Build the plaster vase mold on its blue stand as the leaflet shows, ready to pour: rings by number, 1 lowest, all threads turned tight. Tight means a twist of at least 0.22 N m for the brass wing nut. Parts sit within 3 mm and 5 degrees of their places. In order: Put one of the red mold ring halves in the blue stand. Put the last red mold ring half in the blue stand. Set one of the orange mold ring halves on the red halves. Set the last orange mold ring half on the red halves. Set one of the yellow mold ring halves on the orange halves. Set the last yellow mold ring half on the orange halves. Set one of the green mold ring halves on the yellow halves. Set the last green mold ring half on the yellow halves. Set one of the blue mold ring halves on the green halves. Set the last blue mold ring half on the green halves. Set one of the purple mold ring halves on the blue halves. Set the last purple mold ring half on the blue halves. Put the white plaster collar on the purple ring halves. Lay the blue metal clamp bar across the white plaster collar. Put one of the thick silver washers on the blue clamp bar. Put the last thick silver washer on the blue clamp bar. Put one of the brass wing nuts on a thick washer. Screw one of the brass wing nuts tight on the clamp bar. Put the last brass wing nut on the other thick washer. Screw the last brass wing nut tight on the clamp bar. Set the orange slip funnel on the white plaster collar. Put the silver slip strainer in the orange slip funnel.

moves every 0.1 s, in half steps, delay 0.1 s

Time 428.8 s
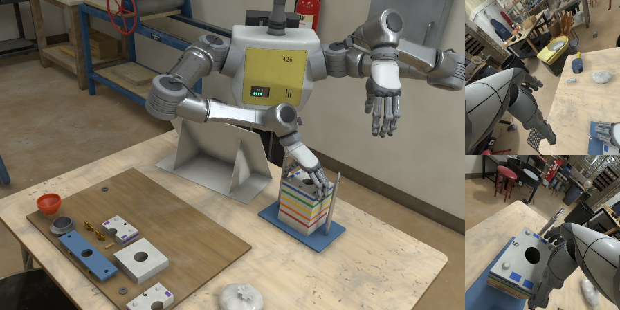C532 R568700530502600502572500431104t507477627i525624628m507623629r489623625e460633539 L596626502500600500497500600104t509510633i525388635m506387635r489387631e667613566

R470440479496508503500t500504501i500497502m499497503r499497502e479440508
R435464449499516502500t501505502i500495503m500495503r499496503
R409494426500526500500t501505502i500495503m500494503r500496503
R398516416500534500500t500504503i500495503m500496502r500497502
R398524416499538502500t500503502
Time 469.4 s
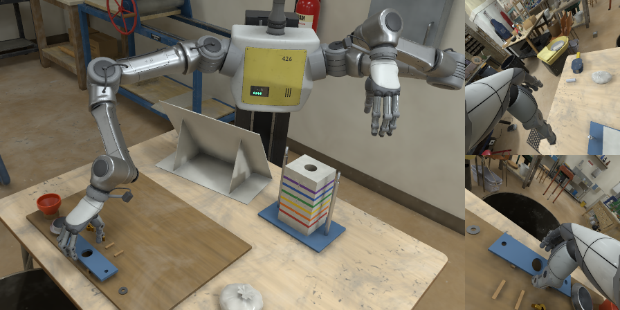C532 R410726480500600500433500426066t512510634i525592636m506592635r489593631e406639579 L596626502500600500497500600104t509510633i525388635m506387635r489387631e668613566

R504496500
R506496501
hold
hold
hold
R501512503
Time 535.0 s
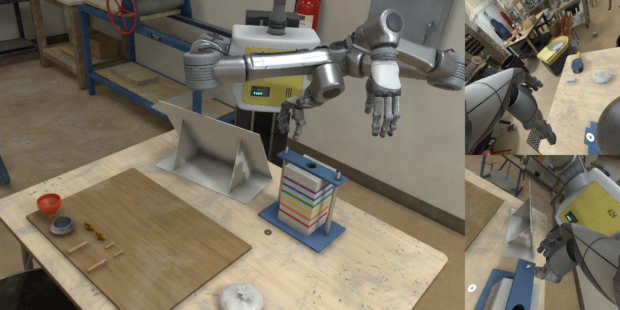C532 R554665552500600500447500585032t515527634i526575635m507575635r489543571e486612537 L597626502500600500497500600104t509510633i525388635m506387635r489387631e667613566

Rt499496501i499506502m500496498
Rt497485502i497518503m499482486
Rt495473501i496529501m499473466
Rt495470498i495529497m500478457
Rt497478497i494519496m501493467
Ri495508497m501498484
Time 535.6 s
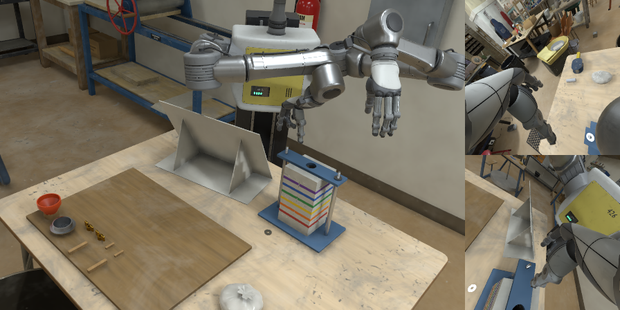C532 R554665552500600500447500585064t510497635i521607636m506547594r489543571e486612537 L596626502500600500497500600104t509510633i525388635m506387635r489387631e667613566

Rm501499493
Rm500500495
hold
hold
R492498485500518500500t500503501i499495502m500500499e484496501
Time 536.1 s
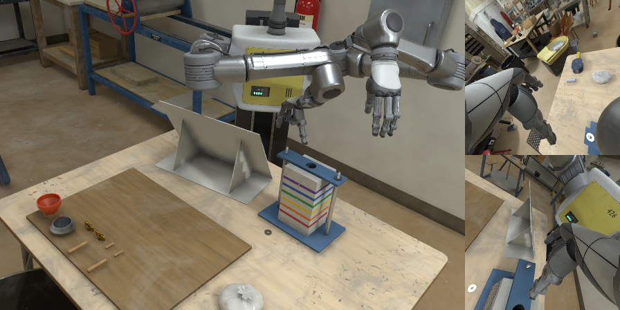C532 R554665552500600500447500585074t509490633i517612634m506547581r489543571e486612537 L597626502500600500497500600104t509510633i525388635m506387635r489387631e667613566

R486498469500540500500t501506501i500490502e466496502
R481498460500558500500t502509501i500487501e450498503
R481498460500566500500t502510500i500489500e445498505
R482498463500570500500t502509500i500492498e439500507
R483498465500570500500t502509498i500492494e436500509
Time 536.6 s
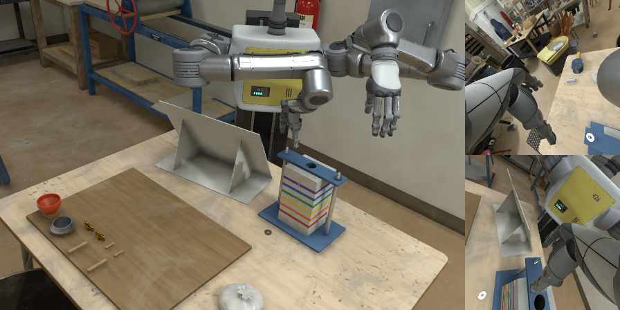C532 R551665543499600500489500599055t510501634i516597636m506547580r489543571e474610539 L596626502500600500497500600104t509510633i525388635m506387635r489387631e667613566

R484498468499570497500t502509495i500491491e434496513
R486498469499570497500t502510492i500491490e435494516
R485498471498572499500t502510490i500490494e436492518
R485498471498572499500t502510493i500495497e436486523
R484502473499570497500t502509496i501496499e440486524
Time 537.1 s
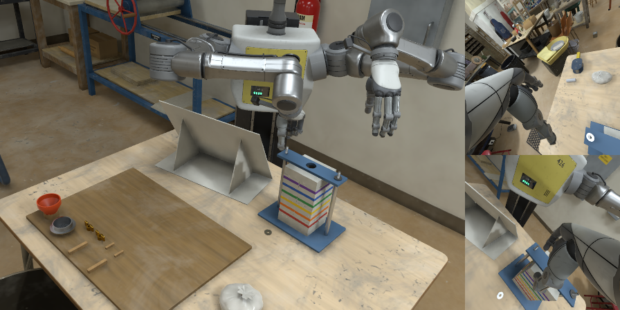C532 R548665534499600500551500586030t514517624i516581624m506547580r489543571e457607543 L596626502500600500497500600104t509510633i525388635m506387635r489387631e668613566

R487504472499570497500t501505500i500499500e443484526
R488512474499572497500t499497504i501496499m500500499r500500499e448484526
R489518477498572499500t499494502i500499500m500499500r499500500e454480527
R489526481498570499500t500498498i500498500m500500501r500500501e462472528
R492530485498570499500t501502497m500500501r500500501e474462527
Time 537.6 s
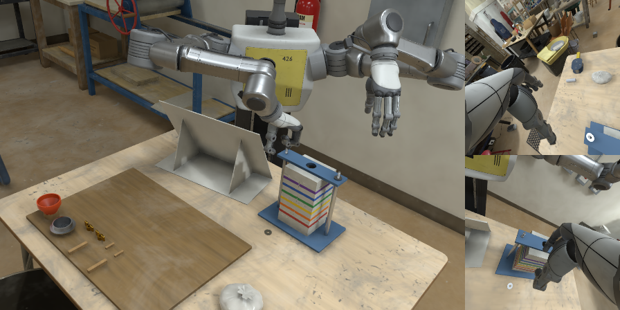C532 R545668526499600500593501537027t514519625i517577623m506547580r489543571e444601551 L596626502500600500497500600104t509510633i525388635m506387635r489387631e668613566

R493538488498572499500t501504498e488452525
R494546488496570498500t501504499e508444521
R495568491496554498500t500502500i500498500m500500499r500500499e521472503
R495590496498534499500t500504499i501495499m500500497r500500497e513524482
R496612498499516497500t500502500i500500501m501500500r500500499e498582466
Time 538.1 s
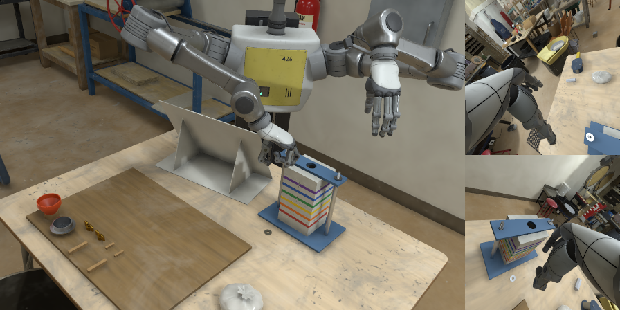C532 R543682522499600500598501481022t515523622i517576623m506547580r489543571e445593553 L596626502500600500497500600104t509510633i525388635m506387635r489387631e667613566

R496622500i500502500m500500501r500500501e491614463
R496626503
R500624504
R500624504
R500620504
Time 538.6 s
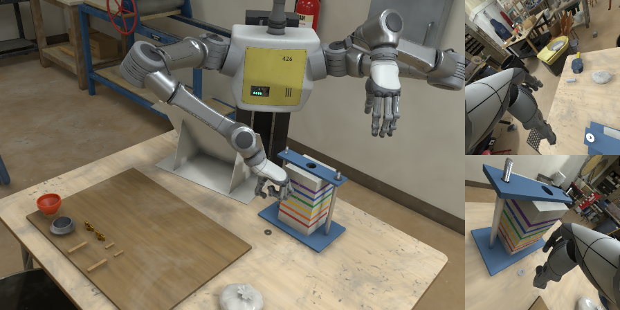C532 R543714522500600501597500477020t516525622i517576623m507547580r489543571e443624546 L596626502500600500497500600104t509510633i525388635m506387635r489387631e668613566

R500602504
R500578504
R500542504
R500514504
hold
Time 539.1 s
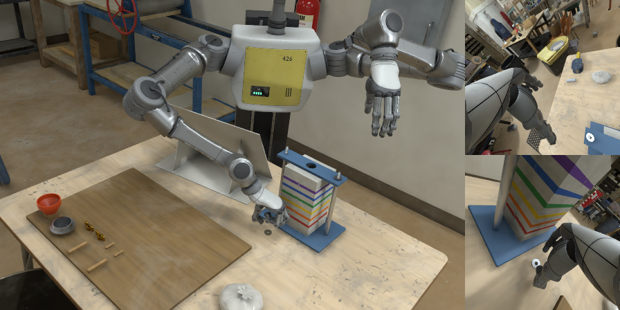C532 R543734522500600500597500477020t516525622i517577623m507547580r489543571e443640546 L596626502500600500497500600104t509510633i525388635m506387635r489387631e668613566

hold
R499514502
R499530502
R501534503
R501528503
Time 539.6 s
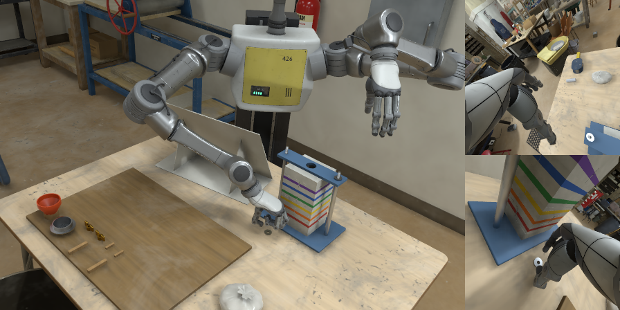C532 R543738522500600500597500477020t516525622i517577623m507547580r489543571e444645546 L596626502500600500497500600104t509510633i525388635m506387635r489387631e668613566

R499516502
hold
hold
Rt500501500i500499500
Rt501505500i500496500
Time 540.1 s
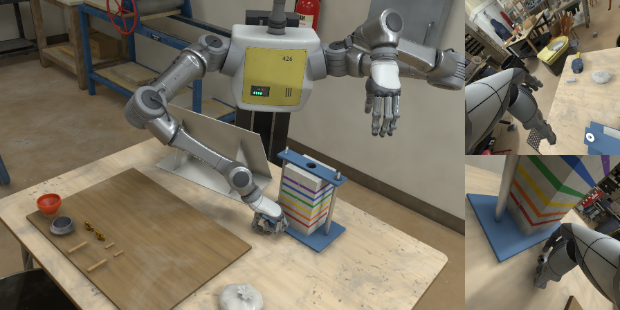C532 R543741522500600500597500477020t516525622i517576623m507547580r489543571e444647547 L596626502500600500497500600104t509510633i525388635m506387635r489387631e668613566

hold
Rt501504500i501496500
Rt501504500i501496500
Rt500504500i500496500
Rt501504501i500496501
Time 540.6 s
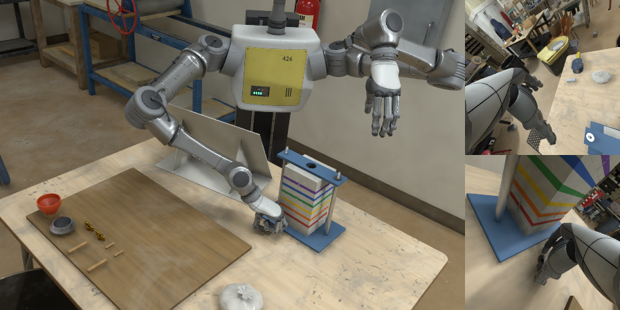C532 R543741522500600500597500477010t517532622i518571623m507547580r489543571e444647547 L596626502500600500497500600104t509510633i525388635m506387635r489387631e668613566

Rt501504501i500496501
Rt501505500i501496500
Rt501506500i501495500
Rt500504499i500497499
Rt501509496i501491496m500500498r500500498
Rt501514494i502486493m500500496r500500497
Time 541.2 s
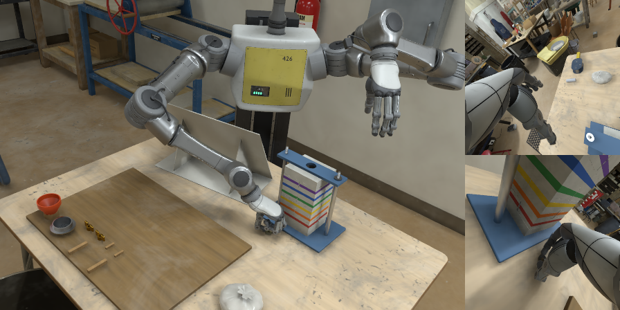C532 R543741522501600500597499477006t517536623i518568624m507547580r489543571e444647547 L596626502500600500497500600104t509510633i525388635m506387635r489387631e668613566

Rt502516494i503485493r500500497
R499500502499500502500t502516494m500500497r500500497
Rt502516494i503484493m500500497r500500497
Rt502516494m500500497r500500497
Rt502516494m500500497r500501497
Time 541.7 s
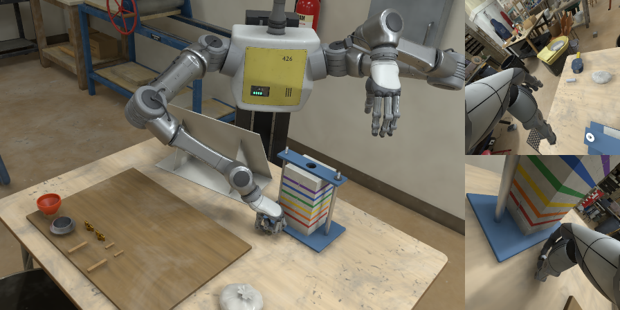C532 R543741522500600500597500477005t517536623i519568624m507547574r489543566e444647547 L596626502500600500497500600104t509510633i525388635m506387635r489387631e668613566

Rt502516494m500500497r500501497
R499494502t502516494m500500497r500501497
R499466502t502516494m500500497r500501497
R500434496t502516494m500501497
R501414470t502516493r500501498e522394482
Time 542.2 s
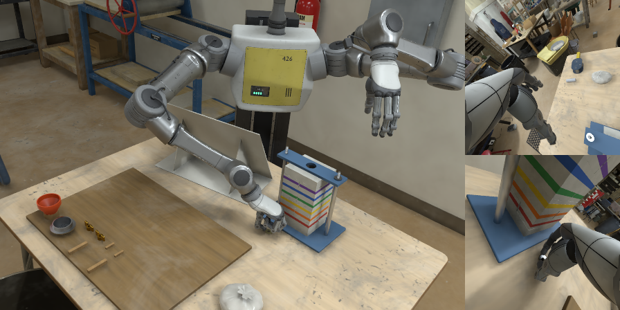C532 R543736522500600500597500477005t517536623i519568624m507547570r489545561e443641546 L596626502500600500497500600104t509510633i525388635m506387635r489387631e668613566

R496408447e535370481
R470414446500502500500e524368496
R438426462502506501500e498384514
R406448469502510501500e483398525
R387472468500512500500e484412528
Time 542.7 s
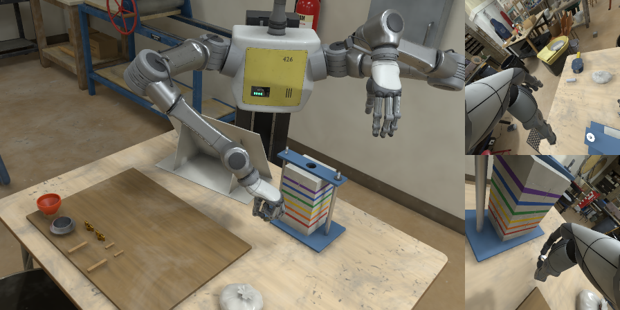C532 R534715510500600500597500475005t517536623i519568624m507548568r489546560e444612548 L597626502500600500497500600104t509510633i525388635m506387635r489387631e668613566

R380490463500512500500e473446529
R380496463499514502500
R385500467501514503500
R380500467501514503500
R379500465502516501500
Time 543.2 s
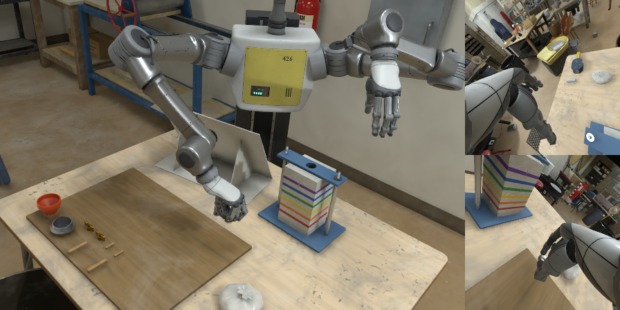C532 R503713500500600500593499463005t517536623i519568624m507548568r489546560e428610558 L596626502500600500497500600104t509510633i525388635m506387635r489387631e668613566

R379500465502516501500e443536541
R382500464499516502500
R383500462499516502500
R382502464499518502500
R382504464500518500500e478530518
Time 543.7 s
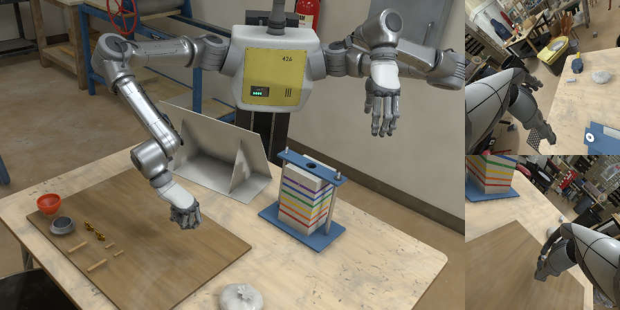C532 R472714490500600500586500450005t517536623i519568624m507548568r489546560e414619569 L596626502500600500497500600104t509510633i525388635m506387635r489387631e668613566

R383506462500516500500
R383508462499514502500
R385514463501514503500
R385518463499514502500e508542488
R387522464499512502500e516550476
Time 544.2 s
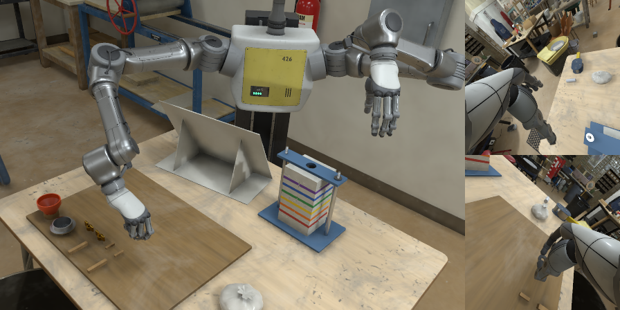C532 R441717480500600500579500438005t517537623i519568624m507548568r489546560e411628571 L596626502500600500497500600104t509510633i525388635m506387635r489387631e667613566

R395526465499510502500e528558469
R420536477
R450538485499504502500
R477526493
hold
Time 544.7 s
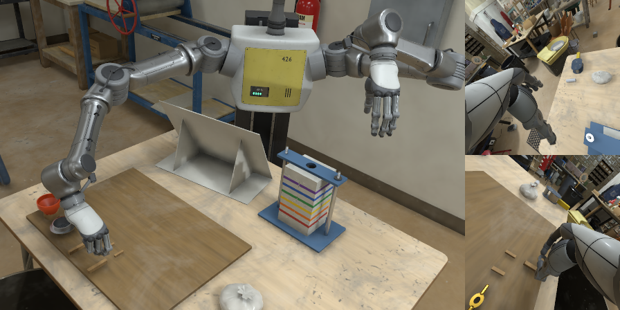C532 R419726473501600500575500433005t517537622i519568624m507548568r489546560e417641565 L596626502500600500497500600104t509510633i525388635m506387635r489387631e667613566

hold
hold
hold
hold
R504496502
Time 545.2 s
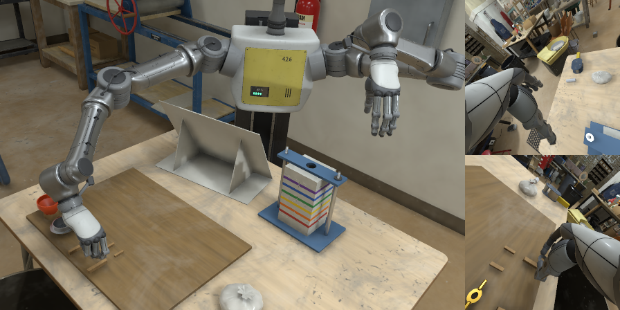C532 R418726473500600500574500433005t517537622i519568624m507548568r489546560e417641565 L596626502500600500497500600104t509510633i525388635m506387635r489387631e667613566

R505496503
hold
hold
hold
R503506504
R503518504
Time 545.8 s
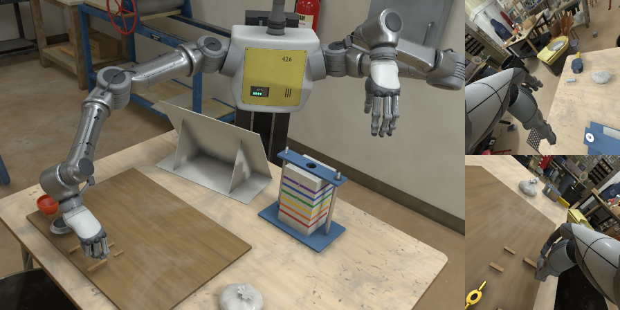C532 R419726473500600500574500433005t517537622i519568624m507548568r489546560e417641565 L596626502500600500497500600104t509510633i525388635m506387635r489387631e667613566

R503528504
R503530504
R503526504
R503518504t504515495m500501500r500501500
hold
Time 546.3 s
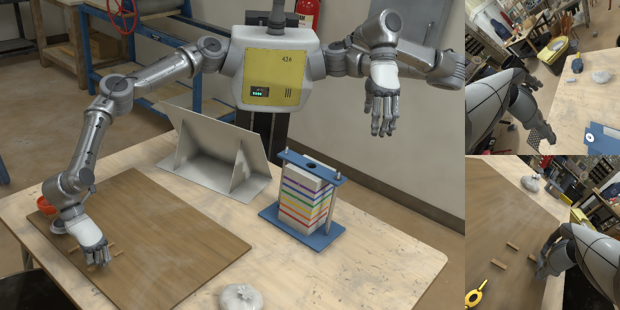C532 R419734473500600500574500433005t517537623i519568624m507548568r489546560e419647564 L596626502500600500497500600104t509510633i525388635m506387635r489387631e667613566

R501500503
hold
Rt504515494
Rt503511496i501488494
Rt501504499i500496498
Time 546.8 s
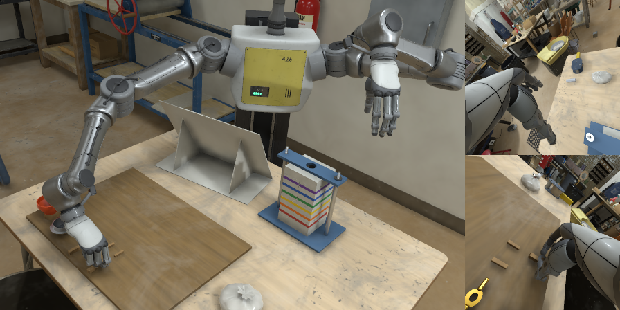C532 R419734473500600500574500433006t517537623i519568624m507549568r489547560e419647564 L596626502500600500497500600104t509510633i525388635m506387635r489387631e667613566

R503496504t500499500i500501500
hold
Rt500499500
Rt499496500i499503500m500499503r500499503
Rt499493500i499506500m500499506r500499505
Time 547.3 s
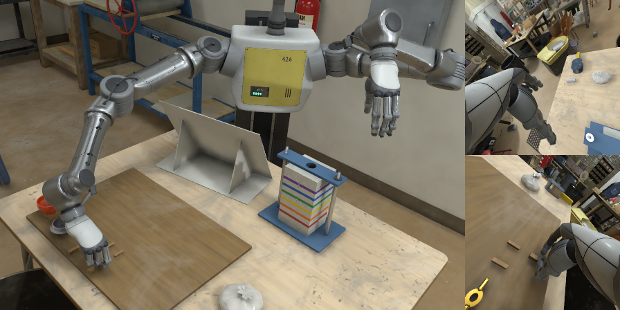C532 R419734473500600500574500433008t517535623i519569624m507549569r489546561e419647564 L596626502500600500497500600104t509510633i525388635m506387635r489387631e667613566

Rt498491499i498508499m500500506r500499506
Rt499492499i499507499m500500507r500499506
Ri499503500m500499506r500499505
Rr500498504
Ri500499500m500499502
